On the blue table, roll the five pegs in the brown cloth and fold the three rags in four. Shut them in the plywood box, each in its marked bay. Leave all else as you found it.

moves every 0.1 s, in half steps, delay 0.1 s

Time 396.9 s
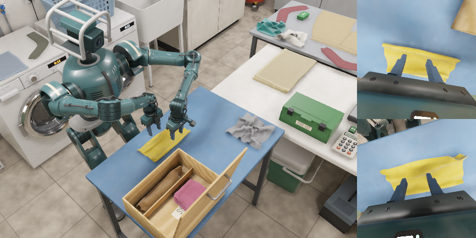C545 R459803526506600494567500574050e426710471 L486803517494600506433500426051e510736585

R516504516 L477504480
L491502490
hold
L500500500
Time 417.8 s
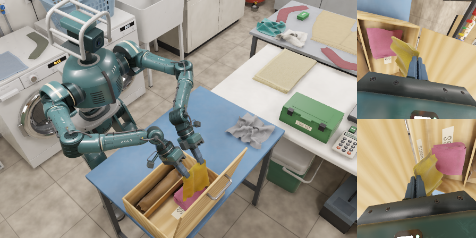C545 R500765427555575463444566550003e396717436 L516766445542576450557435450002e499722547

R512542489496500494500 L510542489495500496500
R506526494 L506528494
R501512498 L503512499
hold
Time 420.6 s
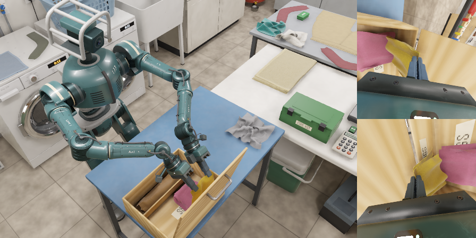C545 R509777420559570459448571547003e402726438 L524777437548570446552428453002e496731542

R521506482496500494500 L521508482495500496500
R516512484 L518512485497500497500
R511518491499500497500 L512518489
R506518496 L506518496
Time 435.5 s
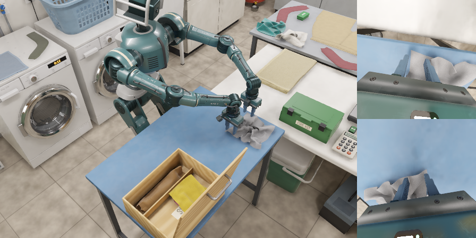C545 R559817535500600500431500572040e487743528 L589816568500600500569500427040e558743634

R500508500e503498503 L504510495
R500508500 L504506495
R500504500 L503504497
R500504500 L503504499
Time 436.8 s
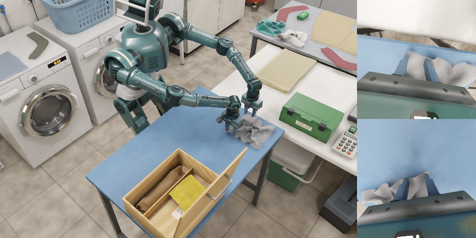C545 R559819535500600500430500572040e487744528 L590818567500600500569500427040e557744631

L503506499
L503506499
hold
L500504500
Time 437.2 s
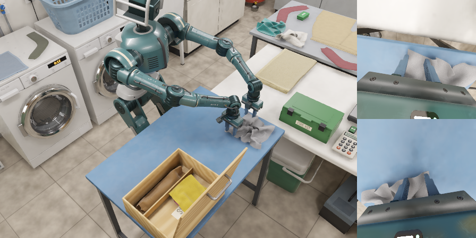C545 R559819535500600500430500572040e487744528 L591819566500600500569500427040e556745630

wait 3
L500500500
R500504500 L500502500
R500506500 L500506500
R500508500 L500508500
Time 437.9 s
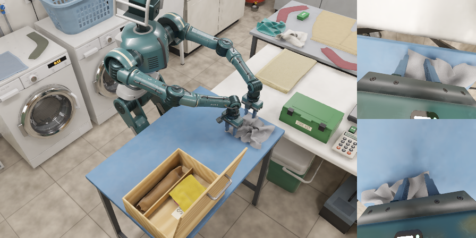C545 R559819535500600500430500572040e487744529 L591819566500600500569500427040e556745630

R500508500 L500510500500502500497
R500510500 L500510500500502500496
R500510500500500500497 L500510500500500500505
R502510501 L501510498500500500490
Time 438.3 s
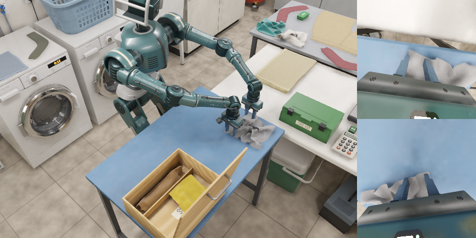C545 R559820535500600500430501572040e487744529 L591819566500600500568500427037e556745630

R503510499500500500494 L503508499500500500497
R503510497 L503510497499500502506
R504508495500500500497 L503510497
R504508495 L503510497500500500496
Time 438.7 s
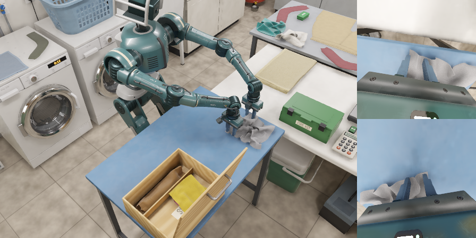C545 R560820535500600500430500572032e488744530 L591819566500600500568500427033e556746629

R504508495500500500497 L503508497500500500491
R504508495
R504508495498500499496 L503510499500500500497
R502508494 L503510497
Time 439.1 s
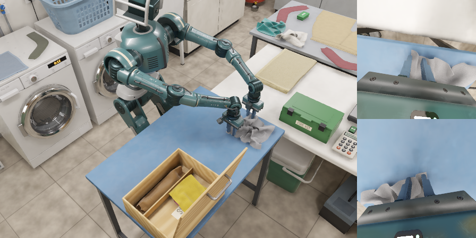C545 R560820534500600500430500572027e488745531 L592819565500600500569500427024e555746628

R502508494500500500496 L503508497500500500497
R504508493 L503510497
R504508495500500500497 L503510497500500500497
L503510497
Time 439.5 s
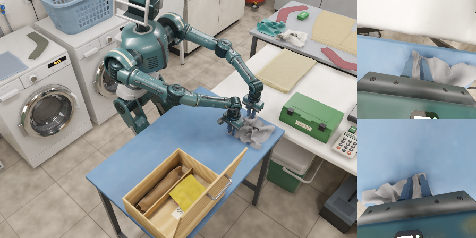C545 R561820533500600500430500572019e488745532 L592819565500600500569500427018e555746627

R503510497498500499496 L503510497500500500497
R504510495 L503510497
R504508495500500500497 L503510497500500500497
R504508495 L505510498
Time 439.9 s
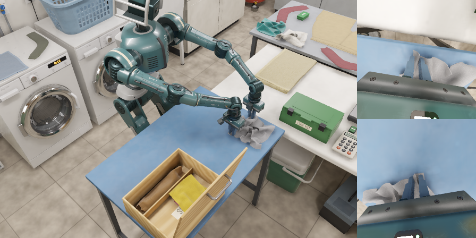C545 R561820533501600499430501572013e489745533 L592819564500600500569500427013e554746626

R504510495500500500495 L505510498500500500495
R504508495499500502495 L503510497500500500495
L501510498
R501510496500500500500
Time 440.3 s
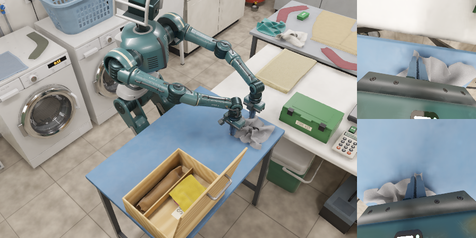C545 R562820532500600500431500572003e490745535 L593819564500600500569499427003e554746625

hold
R501508496 L503508499
L503510499
hold
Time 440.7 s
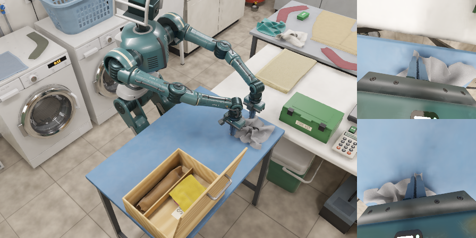C545 R562820532500600500430500572003e490745535 L593819564500600500569500427003e554746625

hold
hold
R499500497 L500500500
R495488496500498500500 L499488502
R491466495500496500500 L498468506502498501500
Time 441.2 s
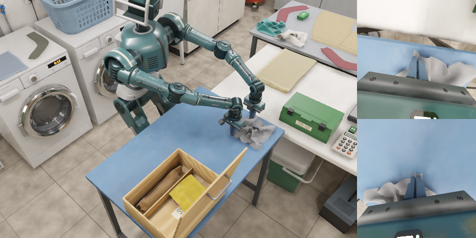C545 R562820532500600500430500572003e489745534 L593819564500600500569500427003e554746625

R486444497500494500500 L493448508501496503500
R482436498501494503500 L492438512501494503500
R479436499501494503500 L489436515501494503500
R476438502503496503500 L485436520503494503500
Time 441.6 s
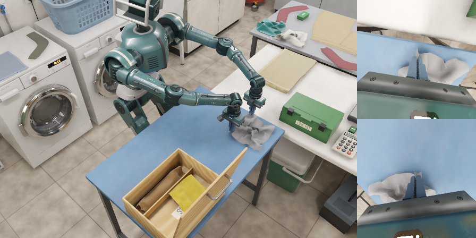C545 R559810531500600500428500569003e486739525 L592810565499600501570501429003e557741629

R473438505505496504500 L481436523503494503500
R473436505504496506500e483460471 L481436523505494504500e512462532
R473436505504494506500 L481438525504494506500
R474436508504494506500 L480436523504494506500
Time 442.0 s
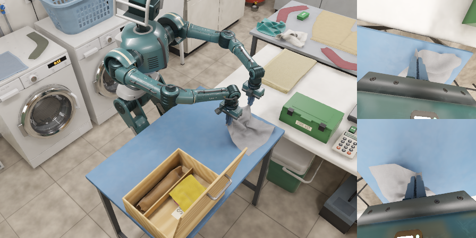C545 R554797532497600502426497567003e482732517 L589797570497600503573504432003e560735637

R472438507505496504500 L479438525504494506500
R471442511505496504500 L476440526505494504500
R470446515504496506500 L473446531505496504500
R469448523504496506500 L471448535505498504500
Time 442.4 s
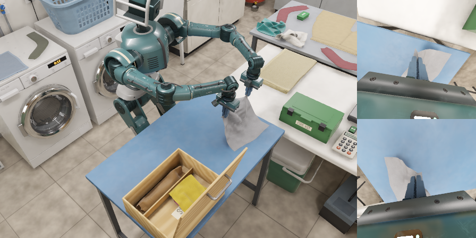C545 R548784534494600505424492564003e479726512 L584784575494600506576508436003e562729642

R468452531e487472487 L467452540504498506500
R466456533503498503500e486472487 L464454538502496505500
R465456535504496506500 L463456540505496504500
R465456535504496506500 L463456540505498504500
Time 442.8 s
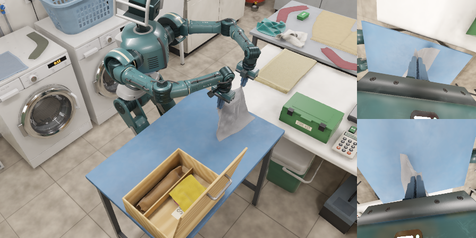C545 R542774539492599507423489563003e476720509 L577773582491599508577512438003e563725650

R465456535505496504500 L463454540504498506500
R465456535505498504500 L464454543504498506500e498474537
R466456533505498504500 L465456541505498504500e495464539
R465458535504498506500 L463460540505496504500e494462536
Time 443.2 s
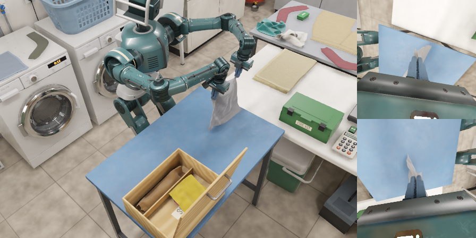C545 R534764546489599510422485560003e474716507 L570764591488599511578516439003e562720658

R462462538504496506500 L460462541504496506500e492460537
R459472541504498506500 L457472546504498506500e491472545
R457482545502498505500 L455480550502498505500
R455486546502498505500e494486498 L453484550502498505500
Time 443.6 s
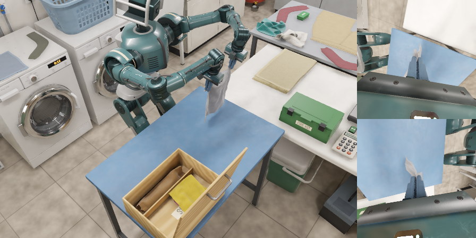C545 R526757554485598513421481559003e472713507 L561756600485598513579520442003e561713666

R454488548502498505500 L453486550502498505500
R454486548504498506500 L453486552504500506500
R454486548504498506500 L453486552504500506500
R454486548502498505500 L455486552502498505500
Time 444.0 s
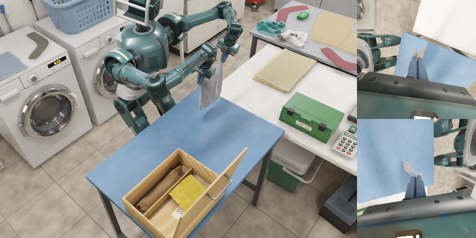C545 R517754563482597514421477557003e471711507 L551753610481597515579524443003e559713676

R454488548502498507500 L453488552502498505500
R454488548502498507500 L453488550502498505500
R458488543502498505500e504488508 L457488545504498506500e484494535
R468492533503500503500e502486507 L469490534
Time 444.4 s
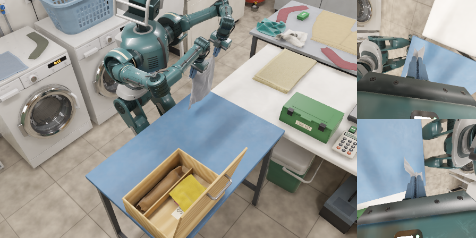C545 R507751573478596515422473556003e472710508 L541751621478596516578527444003e556714685

R480494521503500503500e501496503 L480494523501500503500
R490498509e503500503 L490498511501500503500
hold
hold
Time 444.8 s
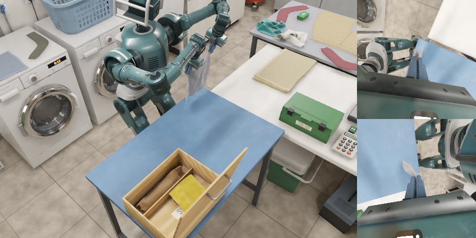C545 R503750578476596517422471555003e473708509 L536749626476596517578529445003e553713690

hold
hold
hold
hold
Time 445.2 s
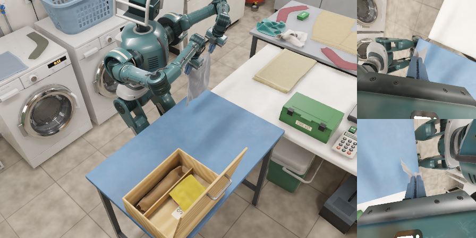C545 R502750578476596517422471555003e473708509 L536749626476595517578530445003e554713690

hold
hold
hold
B500498500
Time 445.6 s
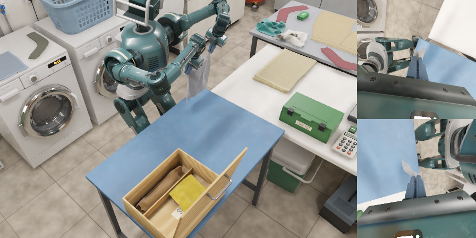C545 R502750578476596517422471555003e473708509 L536749626476595517578530445003e554713690

B500494499
B499490498
B499486497
B499483497
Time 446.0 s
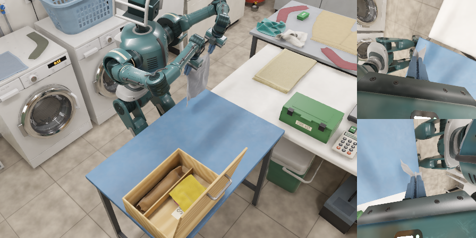C545 R501750577476596517422471555003e471708507 L535749624476595517578530445003e553713688

B499479496
B498476496
B498473495
B498470494
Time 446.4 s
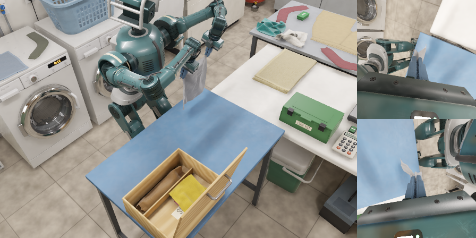C545 R496750569476596517423471556003e465708500 L530749617476595518577530444003e548713680

B498467494
B498465494
B498464493
B497462493
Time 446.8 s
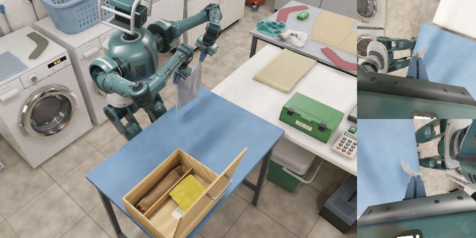C545 R486750558476596517424471557003e455708490 L522749605476595518576530443003e541713668

B497461493
B497459492
B497459492
B497459492
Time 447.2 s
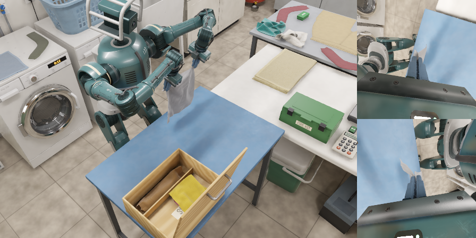C545 R475750545477596518425471559003e441708477 L511749591477595518575530441003e532713653

B497460493
B498461493
B498462493
B498463493
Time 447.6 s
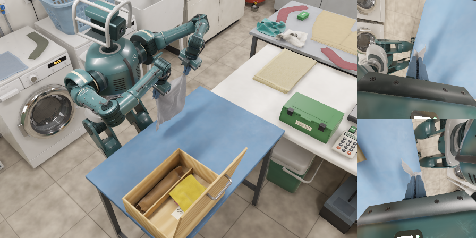C545 R463750531477596518426471561003e428708464 L500749576477595519574530439003e522713638

B497465493
B497467494
B498469494
B499472495
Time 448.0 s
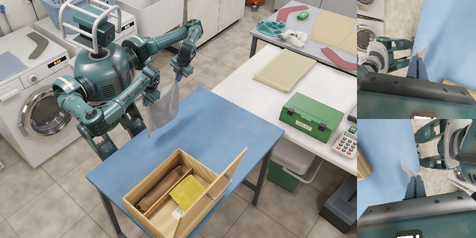C545 R451750519478596519427471562003e415708453 L490749563478595519573530438003e513713625

B499476496
B498479496
B498482496
B499485497
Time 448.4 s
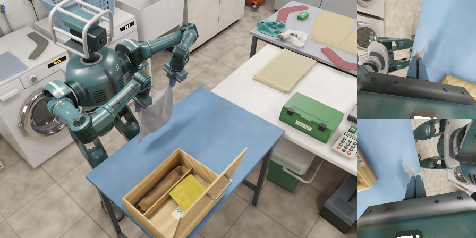C545 R444750511478596519428471563003e407708445 L482749554478595520572530437003e506713616

B500489498
B500493499
hold
hold
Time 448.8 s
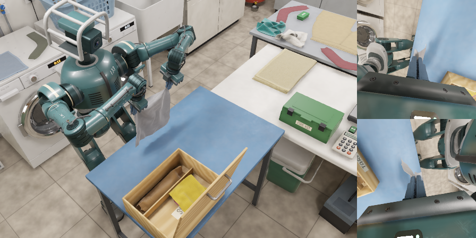C545 R440750507478596519429471564003e402708441 L479749550478595520571530437003e503713612

hold
hold
hold
hold
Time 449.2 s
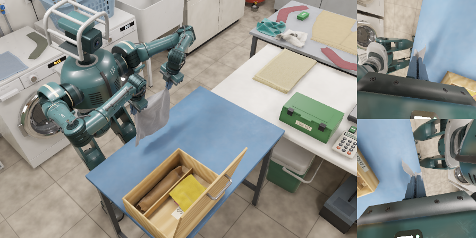C545 R440750507478596519429471564003e402708441 L479749550478595520571530437003e503713612

hold
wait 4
R500504500 L500502500
R499508502 L499504502
R499514504 L501506503
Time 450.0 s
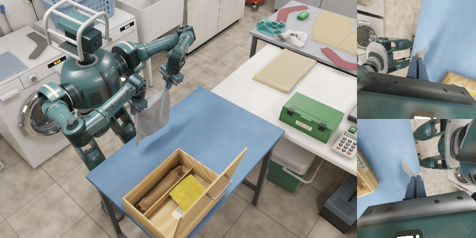C545 R440750507478596519429471564003e402708441 L479749550478595520571530437003e503713612

R500520506 L501510503
R500524506 L501512504
R500524506 L501512504
R497524508 L502512505
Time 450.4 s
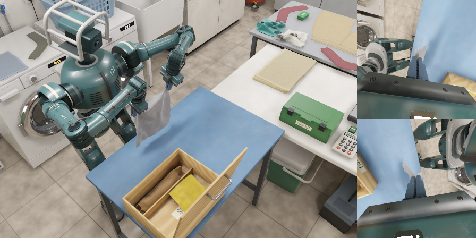C545 R440754508478596519429471564003e403710441 L479751551478595520571530437003e503714612

R497526508 L501512504
R499526508 L501512504
R500524506 L501512504
R500524506 L501512503
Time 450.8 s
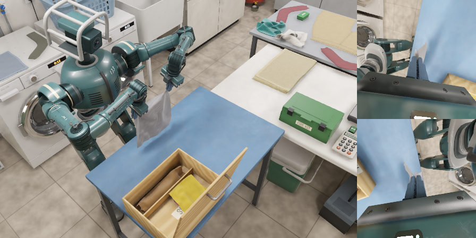C545 R439759509478596519429471564003e404713441 L479754552478595520571530437003e503715614

R500522506 L501510503
R499518504 L501508503
R499510502 L501506503498500499500
R499506502
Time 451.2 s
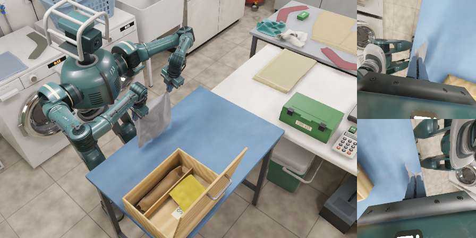C545 R439764511478596519428471563003e405716441 L479756553478596520571530437003e502716615

hold
R500500500
hold
hold
hold
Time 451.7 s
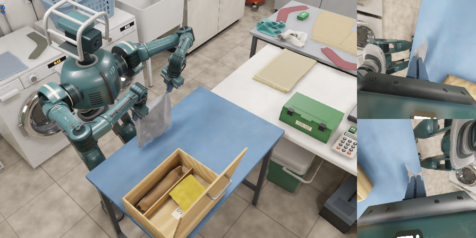C545 R439764511478596519429471564003e405716441 L479756553478596519571529436003e502717615

hold
R503502497 L503502499
R506506494 L506506494
R513514487 L512514489
R518518483 L518518483
R522518478501502498500 L524520481
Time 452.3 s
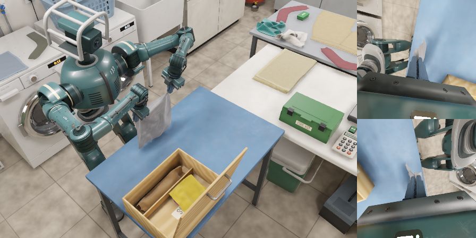C545 R440765509478596519428471564003e405717441 L481757552478596519571529436003e503717614

R525516477 L524518479501500498500
R525516475499500497500e500500500 L524518479
R525516477497500497500 L524516479499500497500
R524516479497500497500 L522518480497500497500
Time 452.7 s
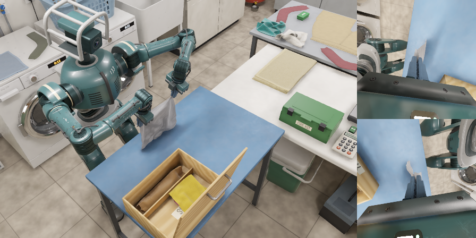C545 R445769505479596519429471564003e404719440 L486761547479596520572529436003e504718611

R524520479497500497500 L522520480495500496500
R524522479497500497500 L522522480496500494500
R524524479495500496500 L521524482
R522526480496500494500 L521526482496500494500
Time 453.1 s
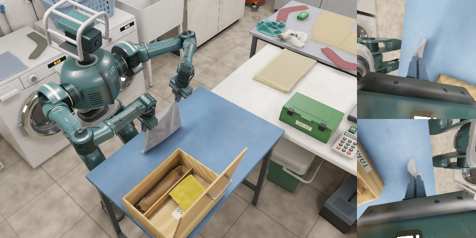C545 R451773500481597517428475565003e405720441 L490765543481597517572525436003e505719608

R522526480496500494500 L521526482
R521526482496500494500 L519526481495500496500
R521526482495500496500 L519528481496500494500
R519528481496500494500 L520528484494500494500
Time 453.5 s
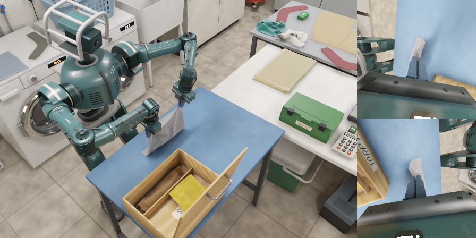C545 R455778496485598514427479565003e405722441 L494771539484598515573522435003e506721606

R519528481496500494500 L518528483494500494500e501504496
R521528482496500494500 L519528481496500494500e503502492
R521528482494500494500 L521528482496500494500e503504492
R521528482494500494500 L521528482495500496500
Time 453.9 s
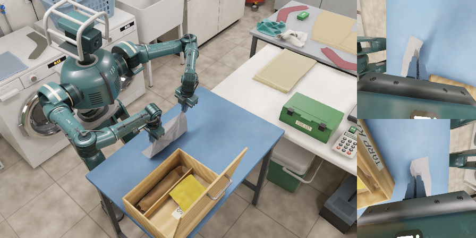C545 R459784492488599511426484566003e406725441 L498777536488599511574516435003e506722605

R521526482494502494500 L518528483494500494500
R522526480494500494500 L518528483494500494500
R519528481494500494500 L519528481492500493500
R519530481494500494500 L521528482494500494500
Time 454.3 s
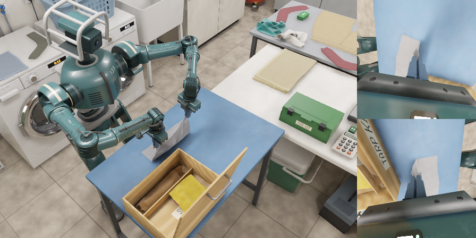C545 R464790489493599507426490567003e407727442 L503783532492599507574511434003e507724603

R521528482494500492500e505502504 L519528481494500492500
R521526482494500492500e503502503 L519528481494500492500e502508494
R519524481494500494500 L518526485494500494500e501506496
R513520487495500496500 L515520488496500494500e501502496
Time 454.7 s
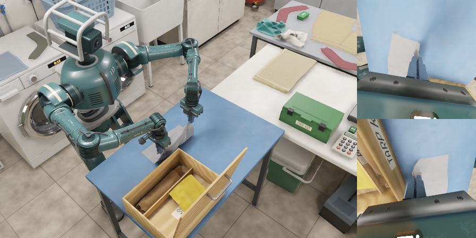C545 R468796485498600503426496567003e407728442 L507789528497600503575504434003e507726601

R509514492497500497500 L509514492497500497500
R506504496
L501500498498500499500
hold
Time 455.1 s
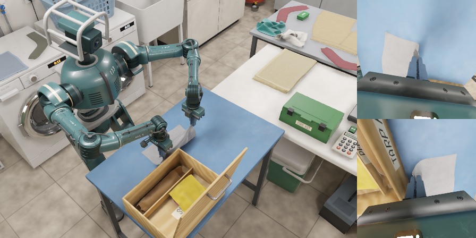C545 R470799483500600500425500567003e408729443 L509792527500600501575501434003e507727601

hold
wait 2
R497500503 L497502503501500503500
R494502504503500503500 L493504508504500506500
R490502509508500509500 L489506513509500510500
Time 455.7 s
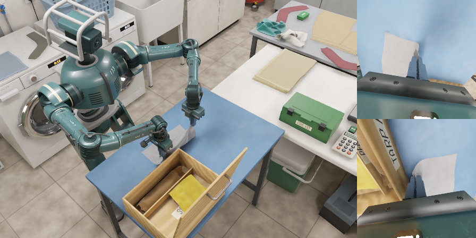C545 R470799483500600500425500567003e408729443 L509792527499600501575501434003e507727601

R487502513511500512500 L484508516513502513500
R484504516511500512500 L480512521514502515500
R482506515511500512500 L478514522514500515500
R482508517513500513500 L478516522516500516500
